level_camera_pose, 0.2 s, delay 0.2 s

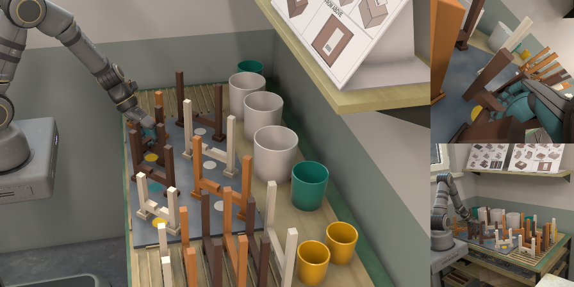R -205 836 1154, -1 100 5, 82 4 -57, 12, tips 13 26 104, 20 51 106, 6 50 105. Base. Camera 929, 0 59 81, 100 1 0
R449709538499600505582504443012t500500500i500500500m500500500 B500500500

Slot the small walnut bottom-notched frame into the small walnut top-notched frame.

R449710538499600505582504443014t500499500i500501500m500501500
